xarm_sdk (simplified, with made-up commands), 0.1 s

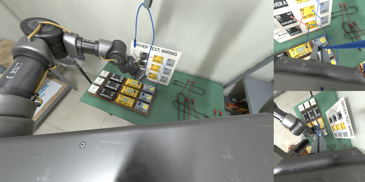R 517 -80 612, 16 21 -97, 80 -60 0, 3. L 505 -91 228, 26 -48 -84, -88 -47 0, 12. Base. Camera 117 -6 734, 48 -5 -87, -9 -100 0
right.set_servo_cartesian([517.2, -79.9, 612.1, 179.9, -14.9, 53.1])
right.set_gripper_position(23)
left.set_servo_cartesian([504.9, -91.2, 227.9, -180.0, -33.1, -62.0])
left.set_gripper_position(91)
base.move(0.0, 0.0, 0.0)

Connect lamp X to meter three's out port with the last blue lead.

right.set_servo_cartesian([517.6, -81.7, 609.0, 180.0, -14.6, 52.8])
right.set_gripper_position(2)
left.set_servo_cartesian([505.8, -92.1, 225.7, -180.0, -33.1, -62.2])
left.set_gripper_position(0)
base.move(0.2, 0.0, 0.0)
